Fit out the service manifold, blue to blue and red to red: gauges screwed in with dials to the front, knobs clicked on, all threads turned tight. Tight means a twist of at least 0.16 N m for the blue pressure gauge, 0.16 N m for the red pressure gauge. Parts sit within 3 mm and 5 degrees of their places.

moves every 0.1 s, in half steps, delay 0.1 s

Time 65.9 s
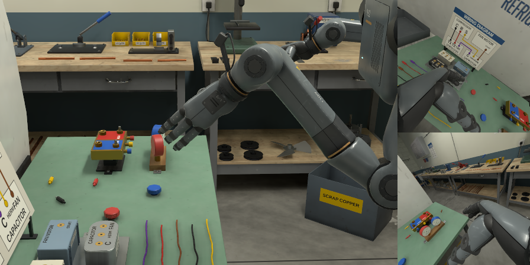C520 R555593651435564460458513590096t517487622i529606624m506607625r482607621e685564633 L491588519467556576567457561096t517513622i529394624m506393625r482393621e592609483

hold
B501500497
B505500489
B509500476
B514500463
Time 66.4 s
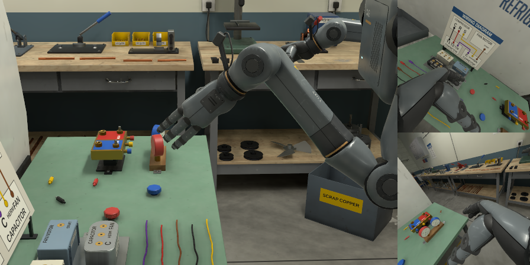C520 R557593653433564462461513591096t517487622i529606624m506607625r482607621e686564631 L488588523470556577569457558096t517513622i529394623m506393625r482393621e588609484

R497502503 L496502504 B518499453
R500502503 B522499444
L498500504 B525499438
R501500501 B527498431
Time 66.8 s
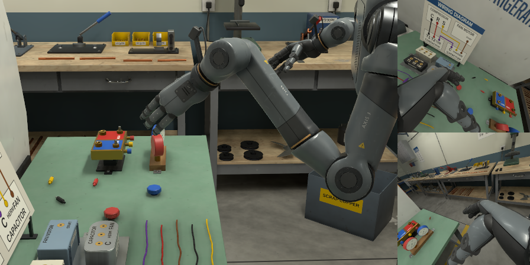C520 R564593663429564472473513596096t517487622i529606624m506607625r482607621e688564625 L478588545480556580576457548096t517513622i529394623m506393625r482393621e575609490

B529498426
L500500503 B530498423
R501500501 B531498422
B531497422
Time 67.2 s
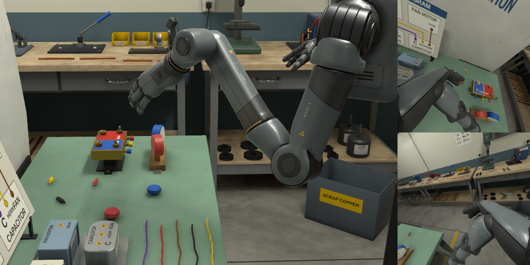C520 R579593678424564488496513599096t517487622i529606624m506607625r482607621e691564613 L468588582499556583585457530096t517513622i529394623m506393625r482393621e550609507

B530498425
B528498430
B526498436
B523498442
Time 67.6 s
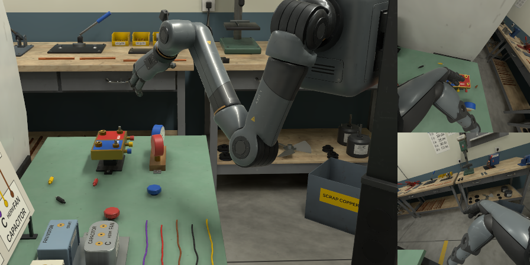C520 R596594689424564505518513598096t517487622i529606624m506607625r482607621e691563600 L467588621518556581590457510096t517513622i529394623m506393625r482393621e530609529

B519499452
L500498497 B516499462
R499498499 B512499472
L499500496 B507499483
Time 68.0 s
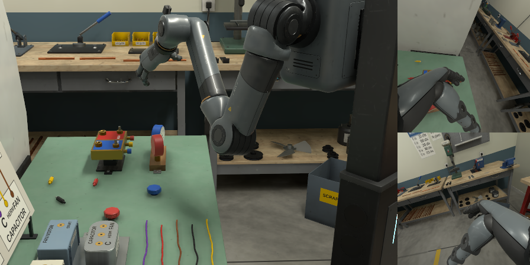C520 R609594695425564517532513594096t517487622i529606623m506607625r482607621e689564591 L470588646529556577590457497096t517513622i529394623m506393625r482393621e517609549

R499500499 L500500494 B502499494
hold
hold
hold
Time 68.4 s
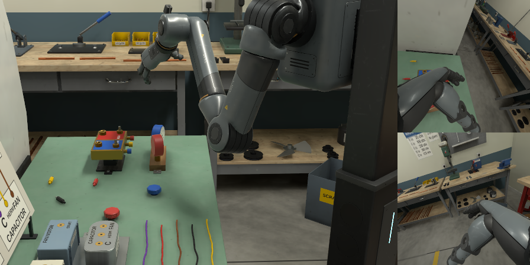C520 R609593695425564518533513593096t517487622i529606623m506607625r482607621e689564591 L471588647530556577590457496096t517513622i529394623m506393625r482393621e517609550

R499500501
hold
hold
hold
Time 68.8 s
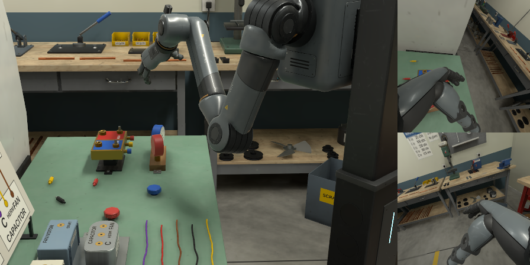C520 R609594695425564518533513593096t517487622i529606623m506607625r482607621e689564591 L471588647530556577590457496096t517513622i529394623m506393625r482393621e517609549

L500504494499500501500r500501500 B500500500
L498522480488496508500t500495502i499506501m500506500r501506500
L497546462475492515500t500489502i499511501m500512500r501512500
L497564446467490520500i499511501m500512500r501512500
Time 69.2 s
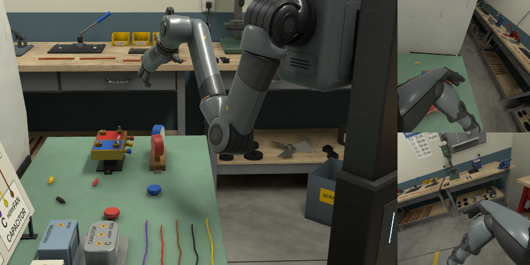C520 R609593695425564518533513593096t517487622i529606623m506607625r482607621e689564591 L470592644526562574592461500096t517510623i529398624m506396625r482397621e517609548

L495572439462488524500i500505500m500511500r501510500
L496576436459486524500t500497500i500505500m500505500
L496578436461488522500t500497500m500504500r500503500e501490442
L495578442462488521500i500504500e499488446
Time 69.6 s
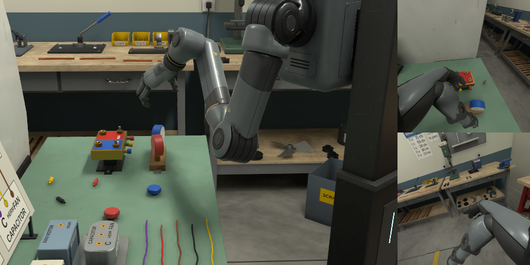C520 R609593695425564518533513593096t517487622i529606623m506607625r482607621e689564591 L469608629508584554596480518077t517501624i528407625m506408625r483408621e519609536

L496574452467490520500t500497500m500501500e500490462
L498568469474492516500t500497500i500502500m500501500e502496479
L499554487483494511500t500481500i499511500m500506499e500498492
L499532496t499500500i500501500m500501500
